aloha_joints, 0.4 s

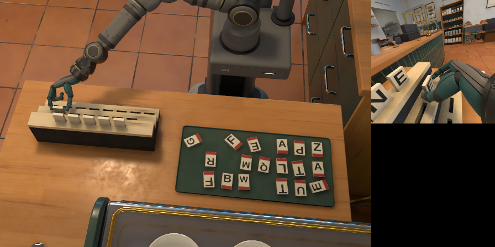R joints 93 70 48 67 22 0 -5, 425 -578 100, 83 -1 -55, -1 -100 0, 25, tips 12 14 105, 13 65 106, 6 37 55. Torso joints 520. Base. Camera 1171 -79 1334, -51 -6 -86, -10 99 -1
[1.626, 1.215, 0.841, 1.172, 0.381, 0.007, -0.089, 0.31, 0.012, 0.014, 0.105, 0.013, 0.065, 0.106, 0.006, 0.037, 0.055, 0.520, 0.000, 0.000, 0.000]

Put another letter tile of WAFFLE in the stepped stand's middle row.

[1.641, 1.208, 0.848, 1.187, 0.378, 0.007, -0.092, 0.31, 0.012, 0.014, 0.105, 0.013, 0.064, 0.106, 0.006, 0.037, 0.062, 0.520, 0.000, 0.000, 0.000]
